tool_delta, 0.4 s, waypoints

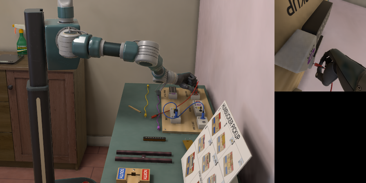R 329 649 1842, 86 37 -36, 40 -2 92, 0, tips 19 35 107, 19 55 108, 7 45 63, -10 44 55, -22 42 50. Base. Camera 713, 1 34 94, 100 -2 0

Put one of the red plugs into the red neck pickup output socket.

R512499503500505500500t503522487i504480484m500500500r500500500l500500500 B500500500
